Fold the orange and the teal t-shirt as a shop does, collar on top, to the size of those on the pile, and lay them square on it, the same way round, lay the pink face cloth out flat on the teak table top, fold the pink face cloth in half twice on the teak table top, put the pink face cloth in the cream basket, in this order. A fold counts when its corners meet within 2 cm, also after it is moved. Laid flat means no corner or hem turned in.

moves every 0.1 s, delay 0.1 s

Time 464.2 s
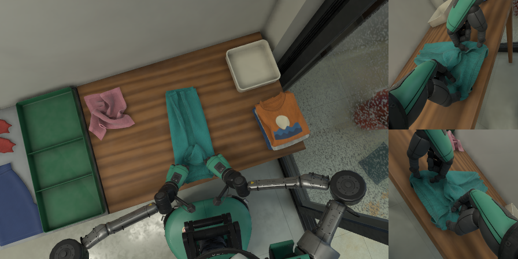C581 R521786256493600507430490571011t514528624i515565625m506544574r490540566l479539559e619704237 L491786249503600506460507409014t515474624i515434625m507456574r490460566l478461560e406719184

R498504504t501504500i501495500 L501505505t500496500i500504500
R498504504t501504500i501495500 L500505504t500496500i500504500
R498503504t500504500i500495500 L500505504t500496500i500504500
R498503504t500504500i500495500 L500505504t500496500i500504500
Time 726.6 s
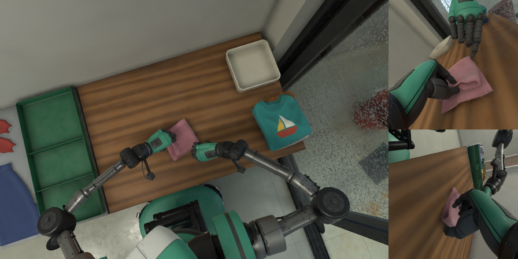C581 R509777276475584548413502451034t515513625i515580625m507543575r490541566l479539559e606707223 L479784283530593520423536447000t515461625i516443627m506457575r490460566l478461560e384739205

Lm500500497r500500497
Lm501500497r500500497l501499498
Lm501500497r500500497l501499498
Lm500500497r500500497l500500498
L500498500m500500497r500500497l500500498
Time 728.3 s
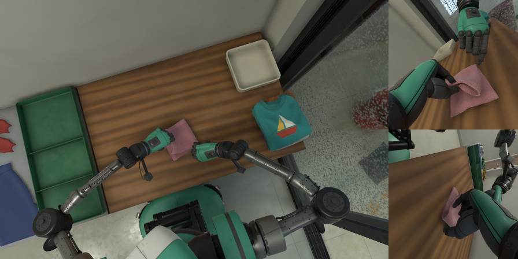C581 R509778276475584547413502451034t515513625i515580625m507543575r490541566l479539559e606707223 L478774283530593520423536447000t515460625i516443627m507455563r490457556l478458551e382736206

hold
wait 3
R497501500
R494502500
R491504500
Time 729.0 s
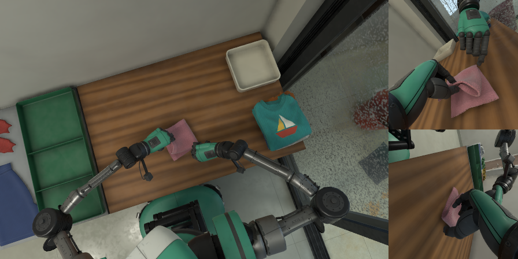C581 R508778276475584547413502450034t515513625i515580625m507543575r490541566l479539559e606707224 L478774283530593520423536447000t515460625i516443627m507455563r490457556l478458551e382736206

R491505501
R491506501
R492507501
R493508501
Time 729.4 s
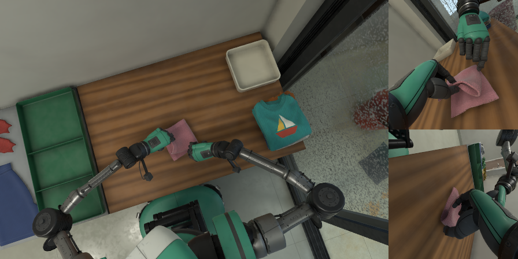C581 R505780277475584547413502450034t515513625i515580625m507543575r490541566l479539559e604711226 L478774283530593520423536447000t515460625i516443627m507455563r490457556l478458551e382736206

R494508501
R496508501
R497507501
R499506501
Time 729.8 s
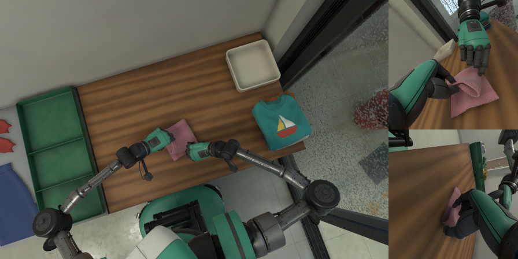C581 R503783277475584547413502450034t515513625i515580625m507543575r490541566l479539559e603714228 L478774283530593520423536447000t515460625i516443627m507455563r490457556l478458551e382736206

R499505501
hold
hold
hold
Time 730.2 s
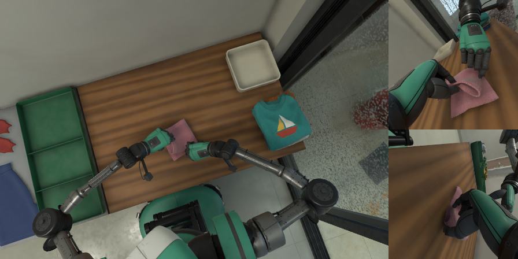C581 R502785277475584547413502450033t515513625i515580625m507543575r490541566l479539559e602716229 L478774283530593520423536447000t515460625i516443627m507455563r490457556l478458551e382736206

Ri501501500
R501500499
R501498498
R501496497
R501495497
R499495495
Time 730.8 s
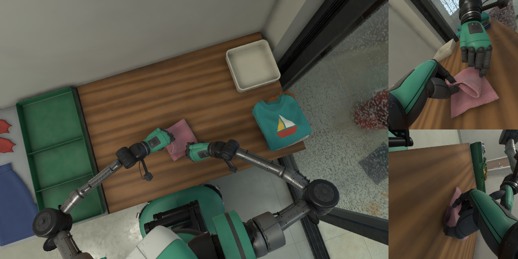C581 R503784277475584547413502450034t515513625i515581625m507543575r490541566l479539559e603715229 L478774283530593520423536447000t515460625i516443627m507455563r490457556l478458551e382736206

R494496492
R490497491
R488499491
R490501493
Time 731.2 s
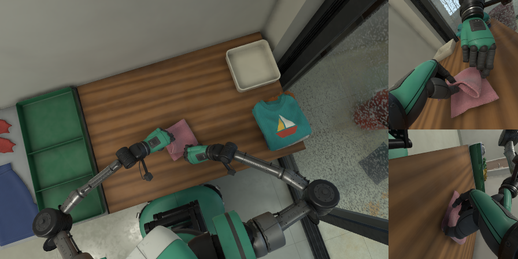C581 R500783274475584547413502450034t515513625i516581625m507543575r490541566l479539559e603715229 L478774283530593520423536447000t515460625i516443627m507455563r490457556l478458551e382736206

R494504496
R497506499
R498507501
R499505501
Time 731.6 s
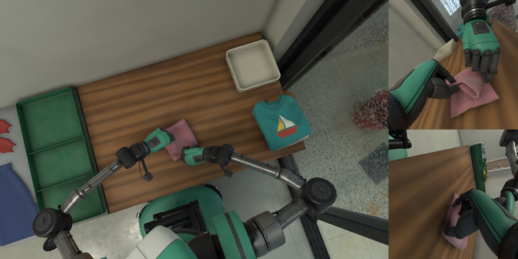C581 R498784272475584547413502450034t515513625i516581625m507543575r490541566l479539559e602717230 L478774283530593520423536447000t515460625i516443627m507455563r490457556l478458551e382736206

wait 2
Ri499500500
hold
Rt501500500
R500500500500501500500 L499500499
R500500499500502501500 L498500498
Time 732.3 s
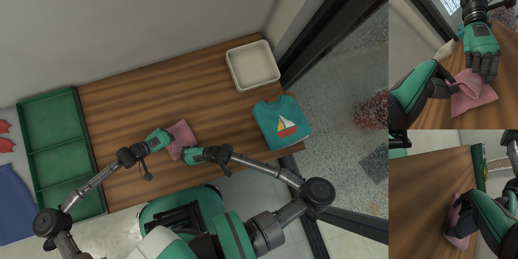C581 R498785273475584547413502450034t515513625i515581625m507543575r490541566l479539559e602718230 L478774283530593520423536447000t515460625i516443627m507455563r490457556l478458551e382736206

R500501499500503501500 L497500498
R500501499499503502500 L497499497
R500500499499504502500 L496499497
R501500499499504502500 L496500497
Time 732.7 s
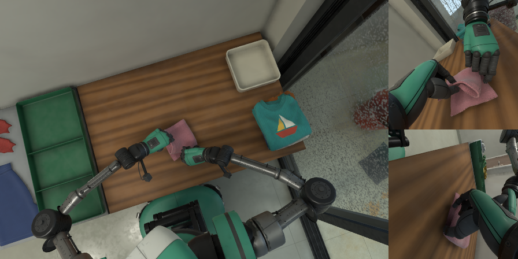C581 R498786272475584548412500453034t515513625i515581625m507543575r490541566l479539559e602717230 L477774282530593520423536447000t515460625i516443627m507455563r490457556l478458551e381736205

R501500498500504502500i501500500 L496500497
R501500499500504502500 L496500497
R500500499500504502500 L496499497
R500501499499504502500 L496499497
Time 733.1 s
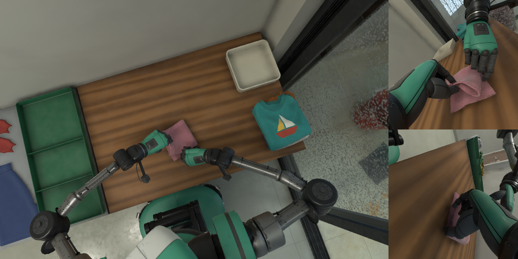C581 R498786272475584549409497458034t515513625i515581625m507543575r490541566l479539559e603716229 L476774281529593520423536447000t515460625i516443627m507455563r490457556l478458551e380736203

R500501498499504501500 L497500498e497496498
R500500499500503501500 L498500498
hold
L499500499
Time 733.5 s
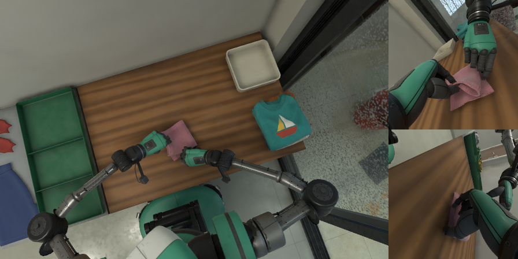C581 R498786272476584549407495463034t515513625i515581625m507543575r490541566l479539559e603716228 L474774280530593520423536447000t515460625i516443627m507455563r490457556l478458551e379734202

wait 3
Ri499500500
hold
hold
L500501500
L499503500
L499505500
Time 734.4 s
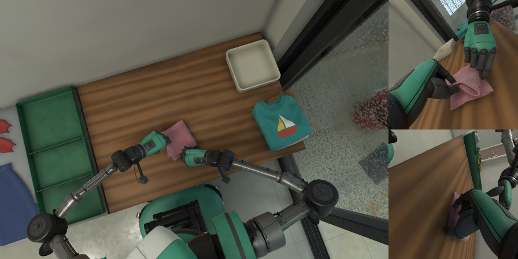C581 R498786272476584549407495463034t515513625i515581625m507543575r490541566l479539559e603716228 L474774280530593520423536447000t515460625i516443627m507455563r490457556l478458551e378734202

L498506500
L499506500
L499504500
R501498498 L499502500
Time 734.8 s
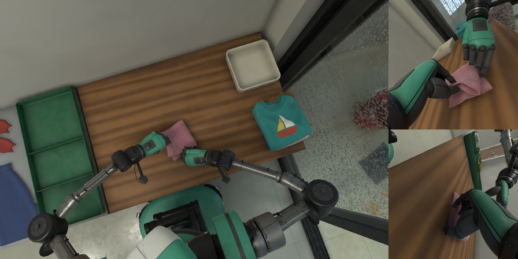C581 R498786272476584549407495463034t515513625i515581625m507543575r490541566l479539559e603716228 L474776280530593520423536447000t515460625i516443627m507455563r490457556l478458551e379735202

R502496497
R503493496
R504490495499500500500
R505489496496499499500
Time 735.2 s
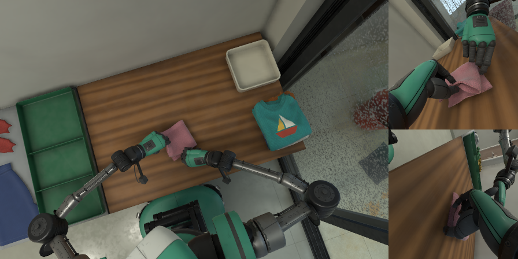C581 R499785271476584549407495464034t515513625i515581625m507543575r490541566l479539559e604714227 L473777280530593520423536447000t515460625i516443627m507455563r490457556l478458551e379736201

R507489498493498499500
R508489499492498499500
R509489499493499499500
R509490500494499499500
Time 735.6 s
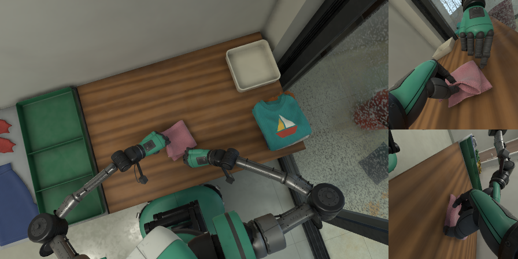C581 R501780269476587543408493462034t515513625i515581625m507543575r490541566l479539559e605710226 L473777280530593520423536447000t515460625i516443627m507455563r490457556l478458551e379736201

R508491500495499499500
hold
hold
hold
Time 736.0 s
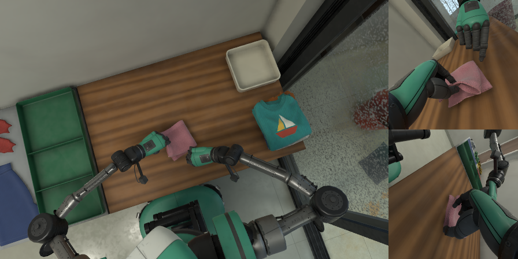C581 R504777269477590536408492462034t515513625i515581625m507543575r490541566l479539559e605708224 L473777280530593520423536447000t515460625i516443627m507455563r490457556l478458551e379735201

L499499499t501482494i503518493
L498499498t501491496i502511495m500500502r500501502l500501501
L497500497t500506499i500497498m500501507r500501504l501501503
L497500497t500517499i499487499m500501506r500503507l501503506
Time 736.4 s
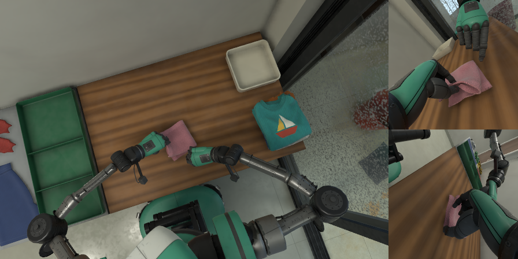C581 R504777269477590536408492462034t515513625i515581625m507543575r490541566l479539559e605708224 L473777280529593520423536447000t515460625i516443626m507455564r490458557l478459551e378735201

L497500498t500518499i499485499m500501508r500502508l501502507
L497499498t500514500i499488500
L498499498t500505500i500496500r500500502
L498499498r500500501l500500501
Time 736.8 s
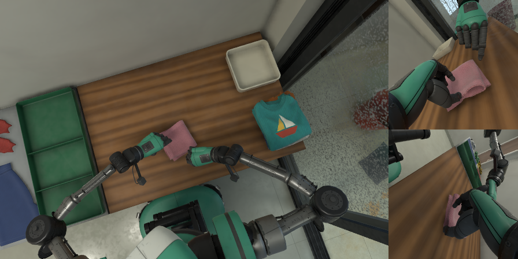C581 R504777269477590536408492462034t515513625i515581625m507543575r490541566l479539559e605708224 L472777279529593520423536447020t515478624i515428625m507457573r490460565l479461559e377735200

R500499500 L497498498m500500501
L496496497
L496493497
L495491497
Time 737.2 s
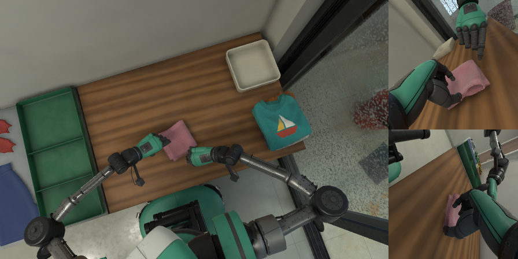C581 R504777269477590536408492462034t515513625i515581625m507543575r490541566l479539559e605708224 L470776278530593520423536447020t515478624i515428625m507457574r490460566l479461559e376735199

L494489496
L492488494
L491488493
L490489493
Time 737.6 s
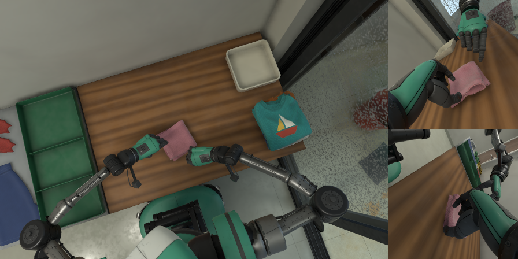C581 R504777269477590536408492462034t515513625i515581625m507543575r490541566l479539559e605708224 L468771276529593520423536447020t515478624i515428625m507457574r490460566l479461559e374733197

L491491494
L493493495
hold
hold
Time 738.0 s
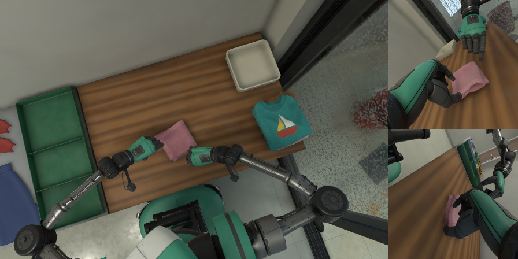C581 R504777269477590536408492462034t515513625i515581625m507543575r490541566l479539559e605708224 L464768274530593520423536447020t515478624i515428625m507457574r490460566l479461559e371731194

hold
R498499506498499500500t500503500i501497500
R497499513495498499500t500505500i501495500
R495499519493497499500i500495500
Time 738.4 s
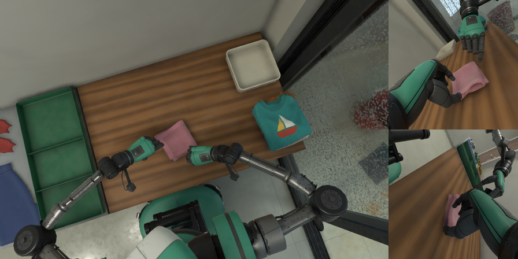C581 R504777270477591535408491461032t516514625i515579625m507543575r490541566l479539559e605708225 L464768274530593520423536447020t515478624i515428625m507457574r490460566l479461559e371731193

R495500522491497499500t500501500i500499500
R494500523490496499500t500505499i500495499m500500499r500500499
R493499525490496499500t499501500i500498500r500499500
R492499525489496498500t499503500i500496500e478520527
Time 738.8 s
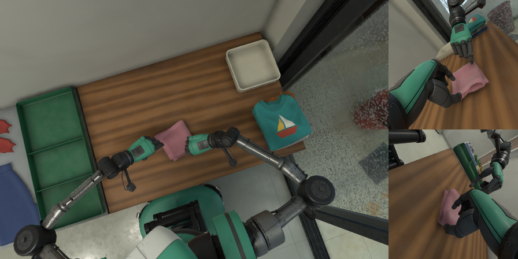C581 R502777279476595522410487458025t516519624i515574625m507543574r490541565l479539559e601717232 L464768274529593520423536447020t515478624i515428625m507457574r490460566l479461559e371731193

R492499525488495498500t500508499i501492499m500500498r500500498l500500498e475519528
R493499524488495498500t500499500i500501500m500500501r500500501l500500501
R493500522488495498500t500498500r500500501l500500501
R493501519490496499500
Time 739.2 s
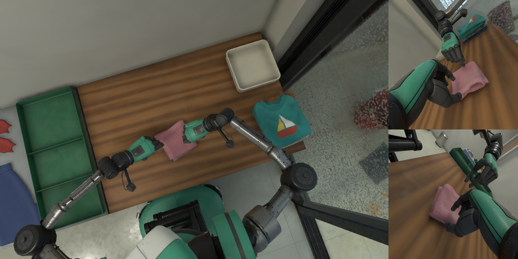C581 R499777288478597504413482454020t515522624i516571625m507543574r490540565l479539559e591726243 L464768274530593520423536447020t515478624i515428625m507457574r490460566l479461559e371731193

R493504516492497499500
R494508513494498499500
R494510511495499500500
R494511508496499500500
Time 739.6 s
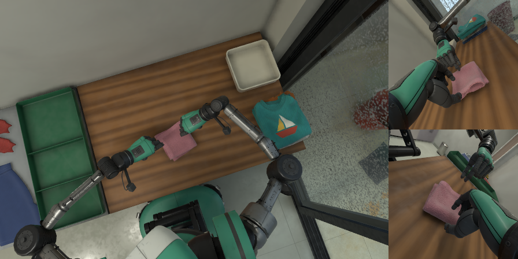C581 R496779294479597492415478453024t515520624i515574625m507543575r490540566l479539560e581731250 L464768274529593520423536447020t515478624i515428625m507457574r490460566l479461559e371731193

R495509506497499500500
R497505503
hold
hold
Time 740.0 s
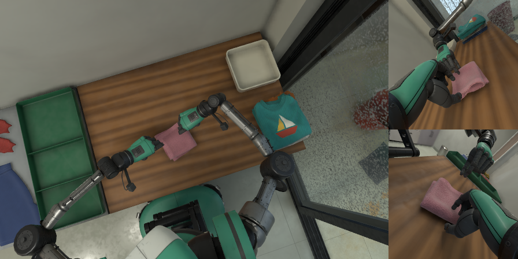C581 R494782296479597488415476453024t515520624i515574625m507543575r490540566l479539560e576733253 L464768274530593520423536447020t515478624i515428625m507457574r490460566l479461559e371731193

hold
R500502500
R500504500
R500505500
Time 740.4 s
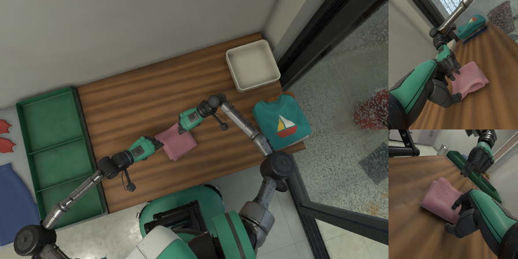C581 R494783296479597488415476453024t515520624i515574625m507543575r490540566l479539560e576733253 L464768274530593520423536447020t515478624i515428625m507457574r490460566l479461559e371731193

R500505499
hold
hold
R499500500
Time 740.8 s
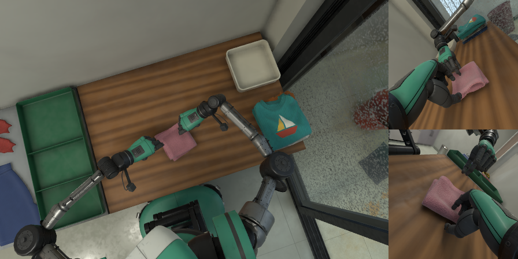C581 R494784296479597488415476453024t515520624i515574625m507543575r490540566l479539560e576734253 L464768274530593520423536447020t515478624i515428625m507457574r490460566l479461559e371731193

hold
R500500500
Rt500505500i500496500
R499500499499500502500
R497500498498500503500t500505500i500496500
R497500498497500504500t500504500i500496500
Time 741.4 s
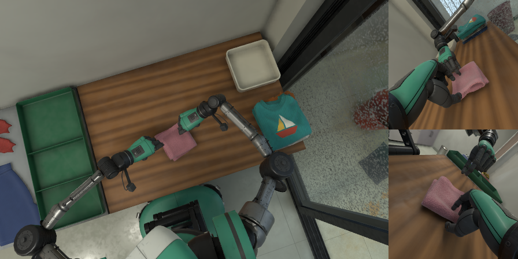C581 R494785296477597488416474453019t515524624i515571625m507543575r490540566l479539560e576734253 L464768274530593520423536447020t515478624i515428625m507457574r490460566l479461559e371731193

R497499499498500504500t500504500i500496500
R498500499498500505500t500504500i500496500
R498500498497500506500t500504500i500496500
R498501498496500506500t500504500i500496500
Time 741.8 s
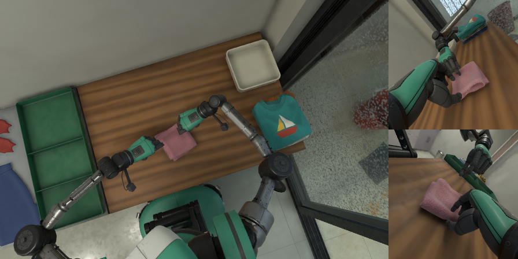C581 R493784295471595484418467454012t515528624i515566625m507543575r490540566l479539560e575736252 L464768274530593520423536447020t515478624i515428625m507457574r490460566l479461559e371731193

R498500499495500508500t500504500i500496500
R498501499495500509500t500504500i500496500
R499501499496500508500t500504500i500496500
Rt500504500i501495500
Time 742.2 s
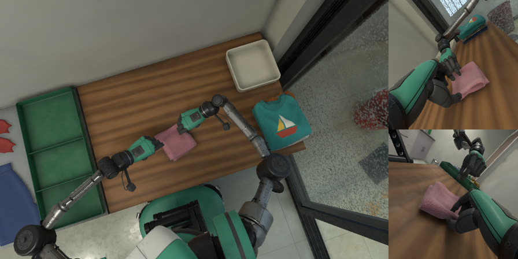C581 R491784294461590479422456456005t515533624i515562625m507543575r490540566l479539560e574739252 L464768274530593520423536447020t515478624i515428625m507457574r490460566l479461559e371731193

R500500500499500501500t500504500i501495500
Rt500505500i501494500
Rt500506500i501493500
Rt500507499i501492499
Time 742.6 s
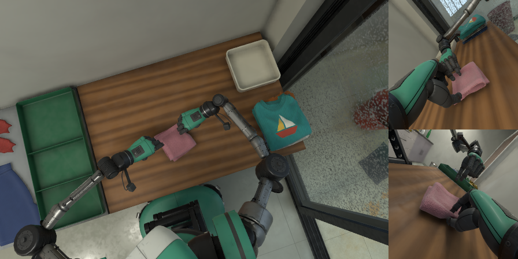C581 R491784294459588477423453457002t515535625i516560627m507543575r490540566l479539560e573740251 L464768274530593520423536447020t515478624i515428625m507457574r490460566l479461559e371731193

Rt500504499i500494499
Rt501511497i502487496m500500499r500500499l500500499
Rt502516495i503482494m500500497r500500497l500500497
Rt502520493i504479492l501500497 L499499499
R500498499m500500497r500500497 L496499498500500501500
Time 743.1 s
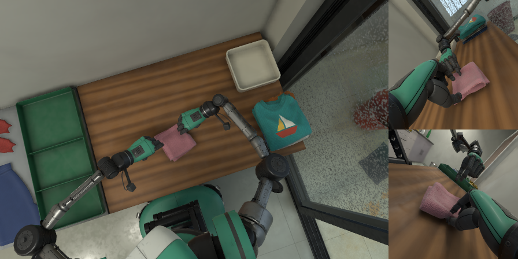C581 R491784294459588477423453457000t515536625i516558627m507543573r490540564l479539558e573739251 L464768274530593520423536447020t515478624i515428625m507457574r490460566l479461559e371731193

R499495499m500500497r500500497l501501497 L493499496499499502500
R499492499m500500497r500500497 L490500494499499502500
R499491500m500500497r500500497l500500498 L488500492498499502500
R499490499m500500497r500500497l500500498 L486500491498499503500
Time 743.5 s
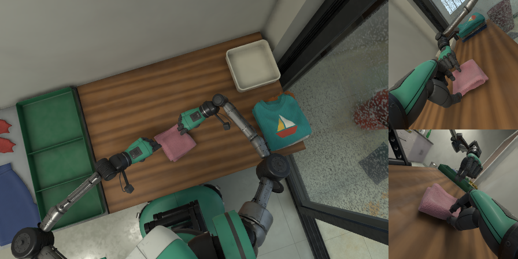C581 R491782294459588477423453457000t516537625i520557627m507543569r491540561l479540555e574739251 L461768272527594519423533446020t515478624i515428625m507457574r490460566l479461559e370730192

R498488498m500500497l500500498 L486499491498499503500e493490491
R498487498m500500497r500501498l500501498 L486499492497499504500
R497486499m500500497e502493502 L486499492497499504500
R497486498r499501499l500501499e502493502 L487499492497499503500
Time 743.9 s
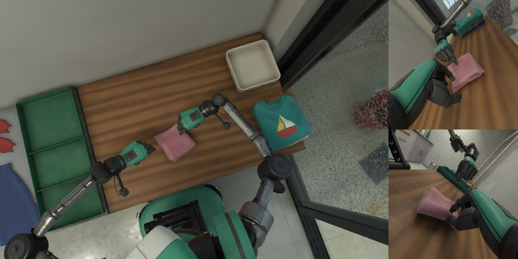C581 R490778293459588477423453457000t516537625i520557627m507544565r491540558l479540552e575738251 L455768269523596516422528444020t515478624i515428625m507457574r490460566l479461559e367727188

R496485498m500501498r499501499l500501499e502494502 L488500493498498503500
R495486497 L490500493498498502500
R494485497m500501499r500501499l500501499 L490501494499498502500
R494485496r500502499 L491501495499498501500
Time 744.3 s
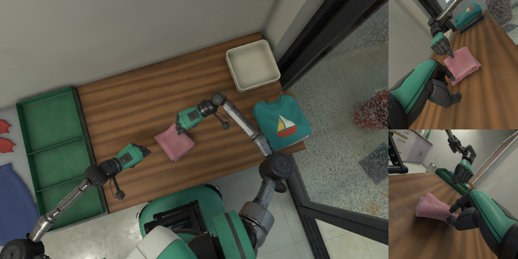C581 R489772293459588477423453457000t516537625i520557627m507544563r490541557l478541551e576735252 L450768266519597514423523441020t515478624i515428625m507457574r490460566l479461559e365725184

R493486495 L492501495499498501500
R493488495 L493501495499498501500
R493488496 L494501496500498501500
R493489496 L495501497500498500500
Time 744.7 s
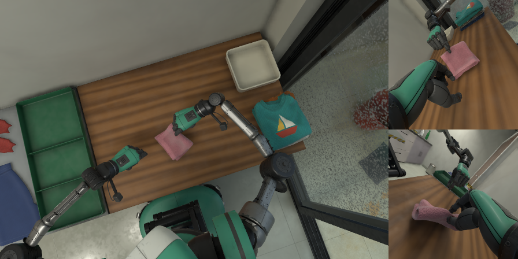C581 R486767291459589477423453457000t516537625i520557627m507545563r490543556l478542551e576734252 L447769264517598514424522439020t515478624i515428625m507457574r490460566l479461559e364724181

R493490496 L497501498499498500500
R494492496 L498501499
R495493497 L499501499500499501500
R497495498
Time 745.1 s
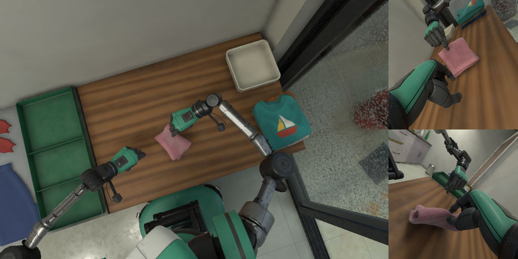C581 R483763289459588477423453457000t515537625i520557627m507545563r490543556l478542551e576734253 L446769263516598513425521437020t515478624i515428625m507457574r490460566l479461559e363723179

hold
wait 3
R499498499
R498496499
R498493499
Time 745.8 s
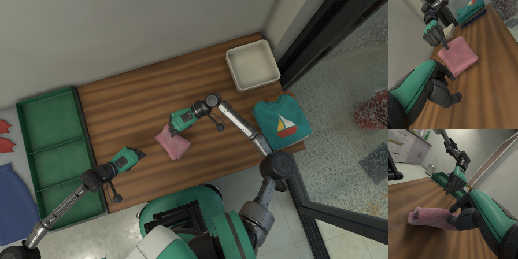C581 R483762289459588477423453457000t515537625i520557627m507545563r490543556l478542551e576733253 L446769263516598514425521437020t515478624i515428625m507457574r490460566l479461559e363723179

R498492498
R497491498
R497491498
R497491498
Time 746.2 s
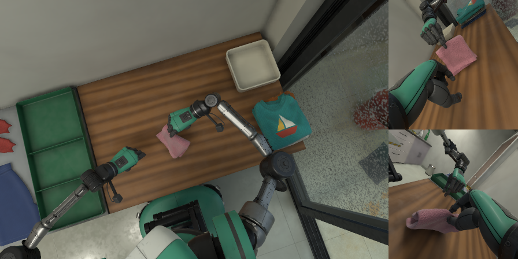C581 R482759288459588477423453457000t515537625i520557627m507545563r490543556l478542551e576733253 L446769263516598514425521437020t515478624i515428625m507457574r490460566l479461559e363723179

R497492498
R497493498
R498494499
R499496499e501496501
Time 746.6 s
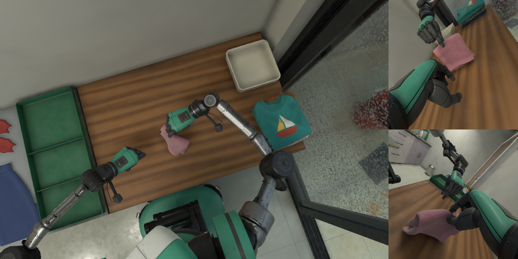C581 R480756288459588477423453457000t515537625i520557627m507545563r490543556l478542551e575732254 L446769263516598514425521437020t515478624i515428625m507457574r490460566l479461559e363723179

hold
hold
hold
hold
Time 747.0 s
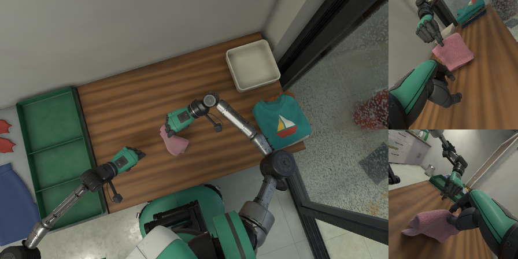C581 R480755287459588477423453457000t515537625i520557627m507545563r490543556l478542551e576731254 L446769263516598514425521437020t515478624i515428625m507457574r490460566l479461559e363723179

hold
hold
hold
hold
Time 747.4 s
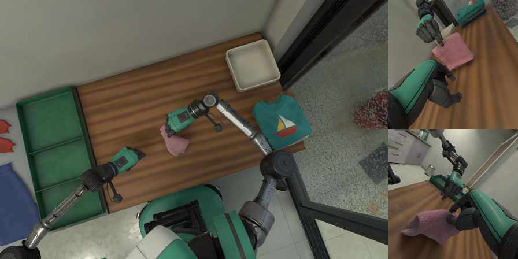C581 R480755287459588477423453457000t515537625i520557627m507545563r490543556l478542551e576731254 L446769263516598514425521437020t515478624i515428625m507457574r490460566l479461559e363723179

hold
hold
hold
hold
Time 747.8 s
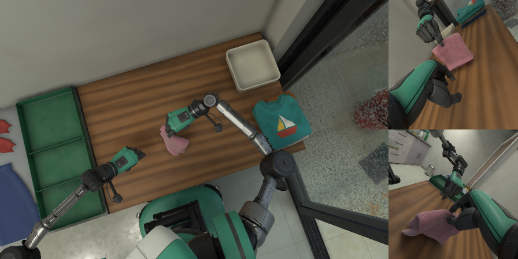C581 R480755287459588477423453457000t515537625i520557627m507545563r490543556l478542551e576731254 L446769263516598514425521437020t515478624i515428625m507457574r490460566l479461559e363723179

hold
hold
hold
hold
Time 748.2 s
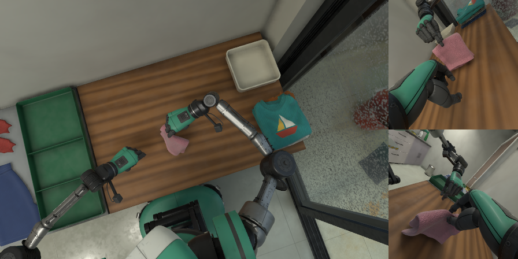C581 R480755287459588477423453457000t515537625i520557627m507545563r490543556l478542551e576731254 L446769263516598514425521437020t515478624i515428625m507457574r490460566l479461559e363723179

hold
R501500500499500502500
R502500501498500504500
R503501502497500505500
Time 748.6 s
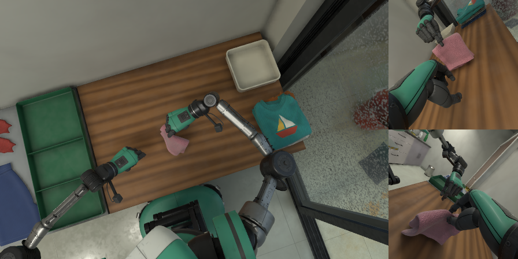C581 R480756287458588476424452457000t515537625i520557627m507545563r490543556l478542551e576731254 L446769263516598514425521437020t515478624i515428625m507457574r490460566l479461559e363723179

R504502503497500506500
R505503503497500506500
R507504503496500507500
R508505504496500507500
